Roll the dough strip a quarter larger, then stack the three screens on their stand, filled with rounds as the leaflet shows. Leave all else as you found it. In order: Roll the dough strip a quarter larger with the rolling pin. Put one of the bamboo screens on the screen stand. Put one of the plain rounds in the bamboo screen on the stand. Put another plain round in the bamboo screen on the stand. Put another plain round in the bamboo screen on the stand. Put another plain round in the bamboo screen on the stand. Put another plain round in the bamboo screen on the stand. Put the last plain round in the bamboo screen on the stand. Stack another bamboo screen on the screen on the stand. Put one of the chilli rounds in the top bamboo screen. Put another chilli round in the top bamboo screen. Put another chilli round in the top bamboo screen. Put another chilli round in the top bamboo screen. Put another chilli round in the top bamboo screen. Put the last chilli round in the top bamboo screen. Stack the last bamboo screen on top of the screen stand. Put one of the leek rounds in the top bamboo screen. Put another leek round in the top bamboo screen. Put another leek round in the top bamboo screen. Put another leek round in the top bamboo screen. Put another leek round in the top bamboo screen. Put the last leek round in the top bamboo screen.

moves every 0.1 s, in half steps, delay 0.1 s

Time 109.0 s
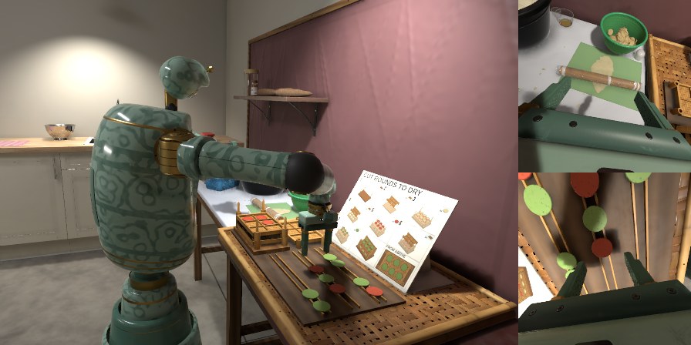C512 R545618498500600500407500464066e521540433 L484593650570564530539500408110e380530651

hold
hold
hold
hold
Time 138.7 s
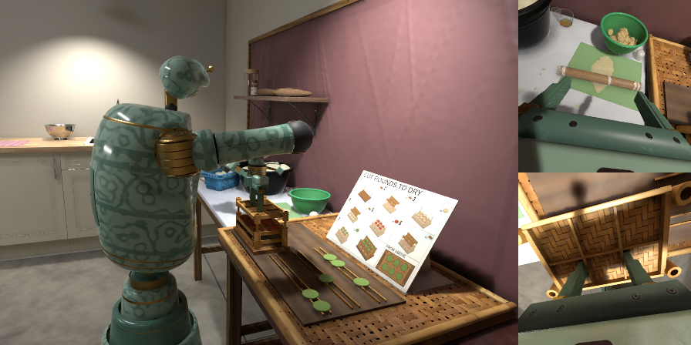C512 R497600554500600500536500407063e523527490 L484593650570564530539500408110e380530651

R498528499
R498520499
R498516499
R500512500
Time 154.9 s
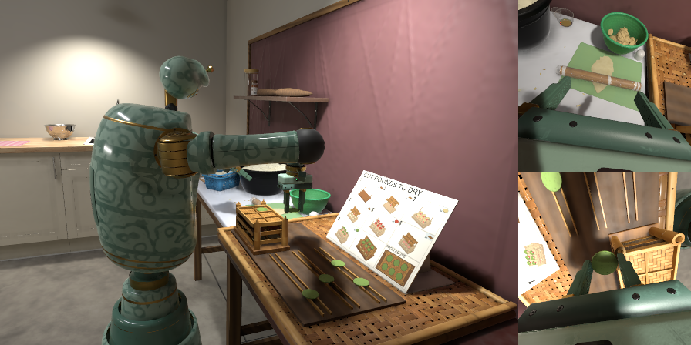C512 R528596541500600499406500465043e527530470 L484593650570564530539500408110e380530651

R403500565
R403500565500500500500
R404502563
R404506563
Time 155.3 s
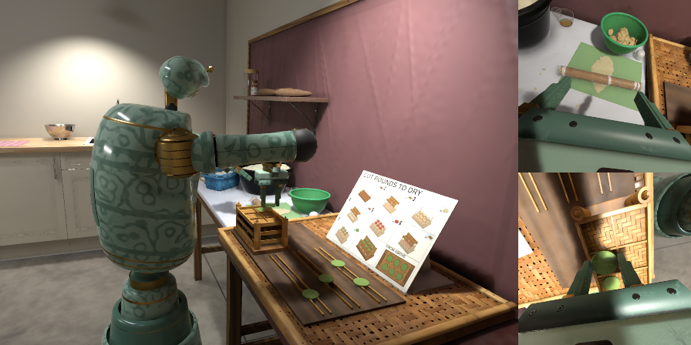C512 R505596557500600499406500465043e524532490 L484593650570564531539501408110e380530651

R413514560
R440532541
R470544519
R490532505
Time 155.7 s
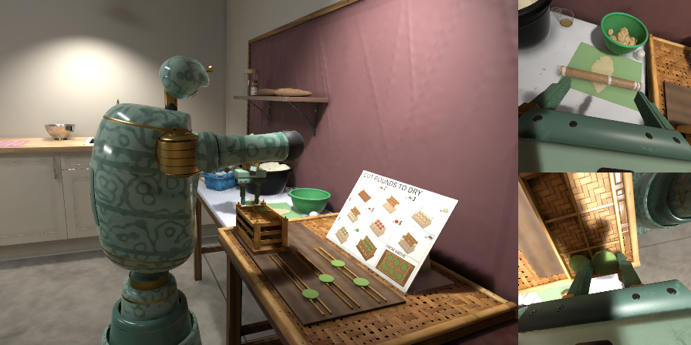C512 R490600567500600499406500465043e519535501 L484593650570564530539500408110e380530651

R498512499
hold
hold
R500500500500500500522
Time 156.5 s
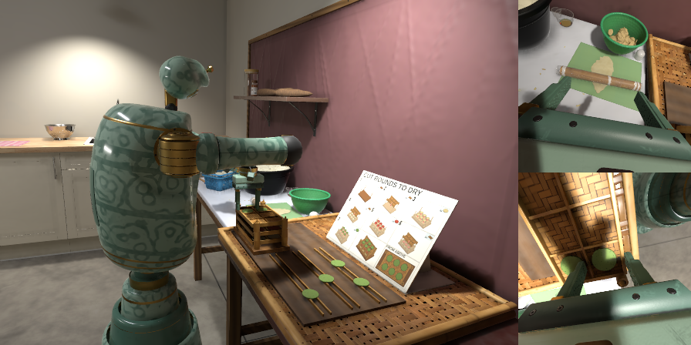C512 R489604567500600499406499465065e518538502 L484593650570564530539500408110e380530651

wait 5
R513472489
R528448477
R555454456
R574480439
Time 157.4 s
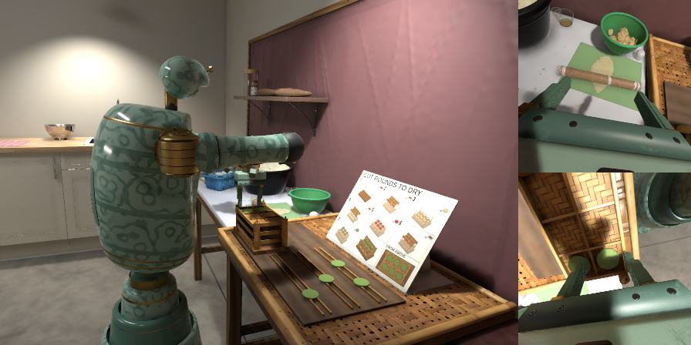C512 R493598564500600499406500465065e521533496 L484593650570564530539500408110e380530651

R586496430
R590500428
R590498428500500500500
R587498429
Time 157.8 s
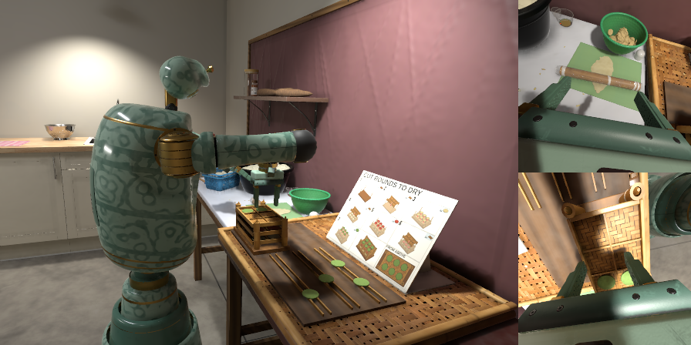C512 R509597552500600500406500465065e526531482 L484593650570564530539500408110e380530651

R587500429
R590500428
R589502430e499488432
R586506430
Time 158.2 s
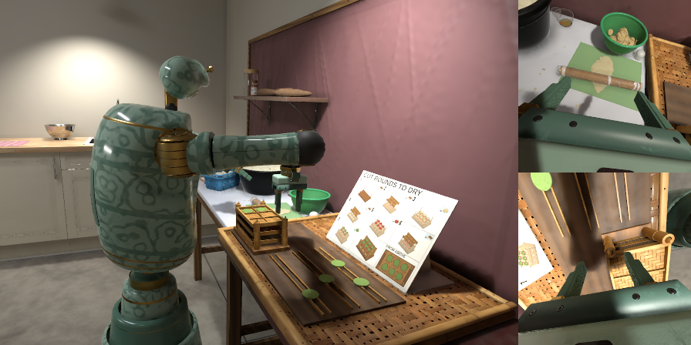C512 R528597537500600500406500465065e528530465 L484593650570564530539500408110e380530651

R585520432
R584534434
R580548436500500500500
R577556439
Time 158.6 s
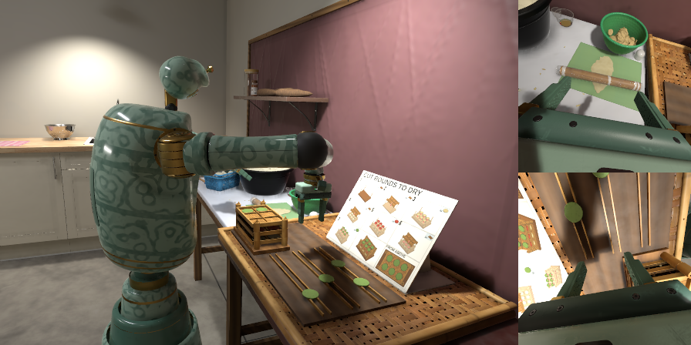C512 R546601522500600500406500465065e527531454 L484593650570564530539500408110e380530651

R573562441
R568566445
R549570462
R527568479
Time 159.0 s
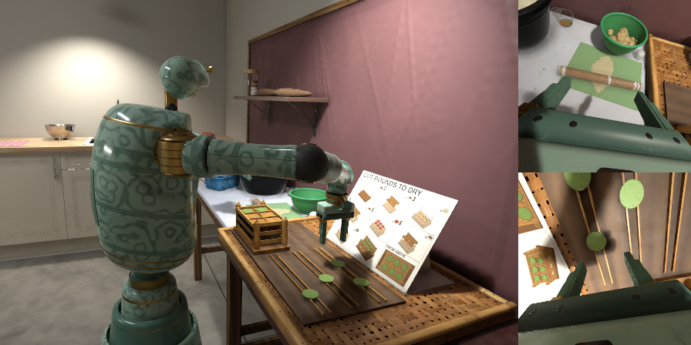C512 R562613510499600500407499464065e526538450 L484593650570564530539500408110e380530651

R511544493
hold
R499500502
hold
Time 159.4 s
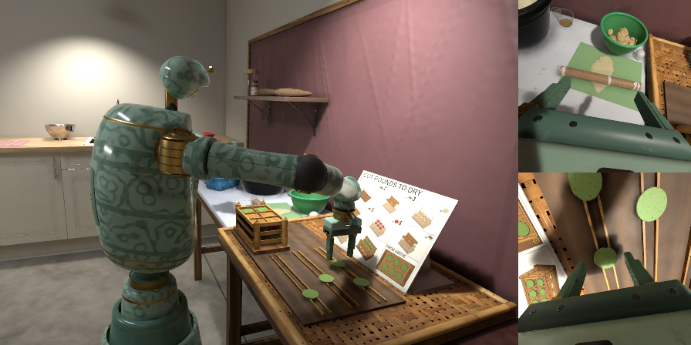C512 R565623507500600499406500465065e526544451 L484593650570564530539500408110e380530651

hold
hold
R499498502
hold
R499498502
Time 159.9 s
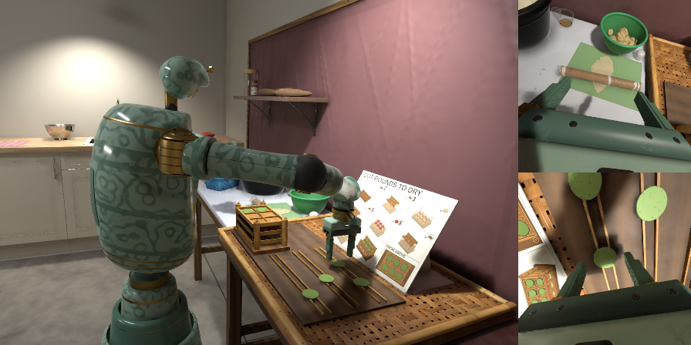C512 R565623507500600499406500465065e526544451 L484593650570564530539500408110e380530651

hold
hold
R497516501
R497532501
R498534499
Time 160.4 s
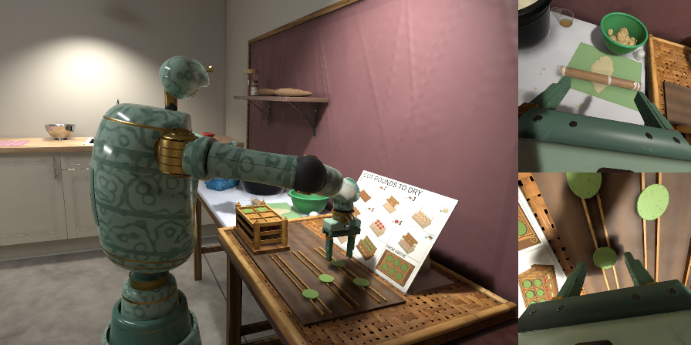C512 R565626507500600499406500465065e526545452 L484593650570564530539500408110e380530651

R500524500
R500510500
hold
hold
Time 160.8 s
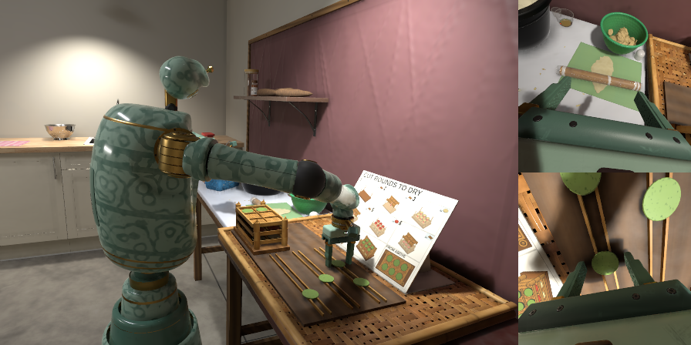C512 R565629507500600499406500465065e526547452 L484593650570564530539500408110e380530651

R498500499500500500478
hold
hold
hold
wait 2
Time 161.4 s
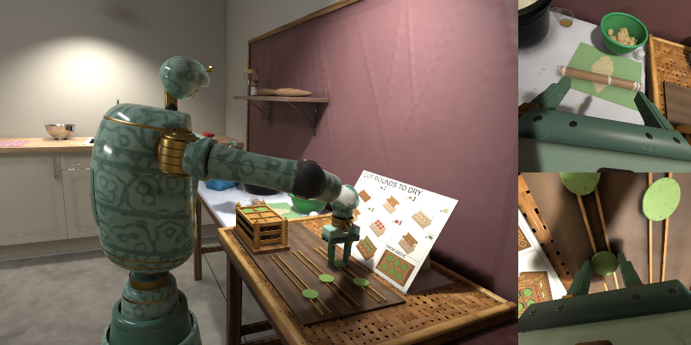C512 R565629507500600499406500465044e526547452 L484593650570564530539500408110e380530651

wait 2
R500472500
R495444504
R476422521
R456418539
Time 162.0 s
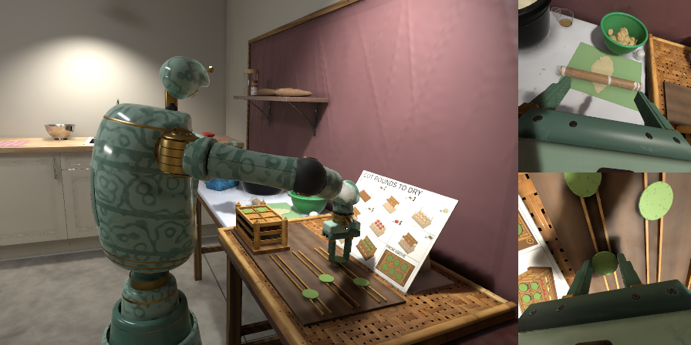C512 R565624507500600499406500465043e526544451 L484593650570564530539500408110e380530651

R443420552
R434428559
R430432563e503456530
R427436563
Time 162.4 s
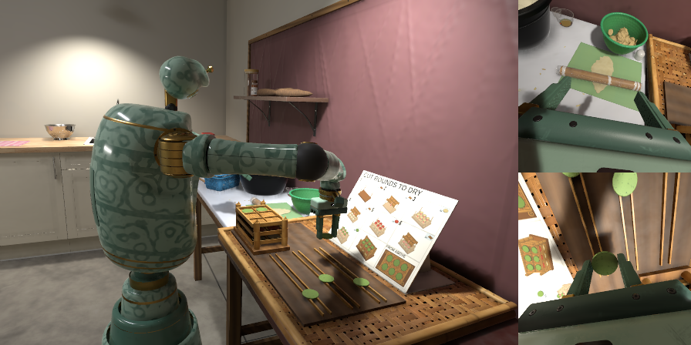C512 R552606519501600500406501465043e527533454 L484593650570564530539500408110e380530651

R425450567
R419466573
R418482574
R415492575
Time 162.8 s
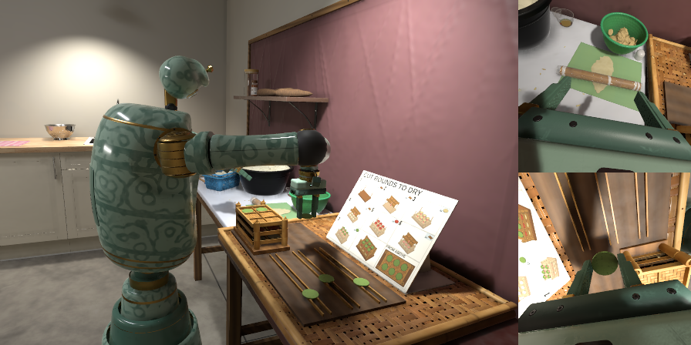C512 R536597534500600500406500465043e527529465 L484593650570564531539501408110e380530651

R412498576500500500500
R412502576
R415506575
R422516568
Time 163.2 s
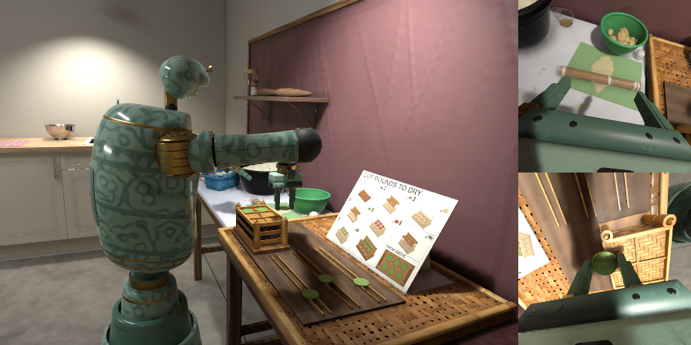C512 R518597550500600499406500465043e526530481 L484593650570564531539501408110e380530651

R446532547
R472544523
R491532507
hold
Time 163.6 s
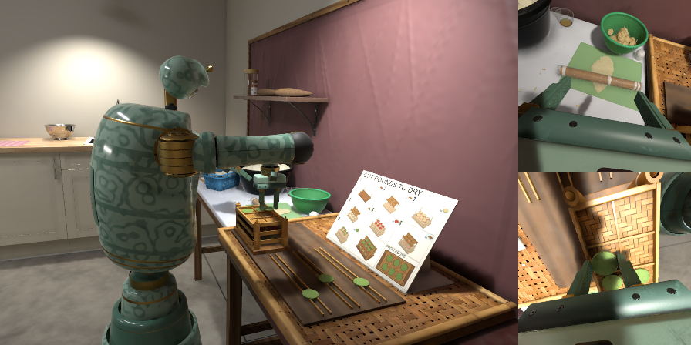C512 R509603558500600499406500465043e524535489 L484593650570564530539500408110e380530651

hold
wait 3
R501500498
hold
hold
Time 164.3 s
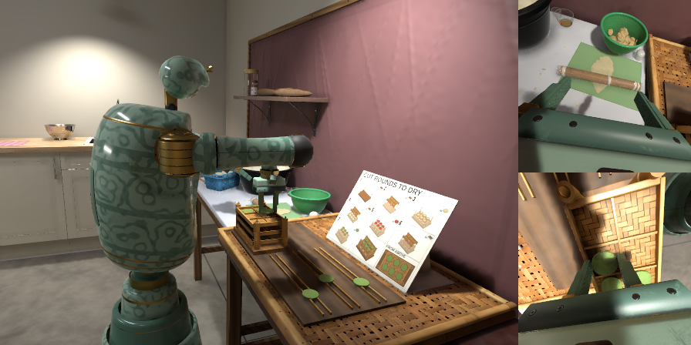C512 R509604558500600500406500465043e524536489 L484593650570564530539500408110e380530651

R499500497500500500522
hold
hold
hold
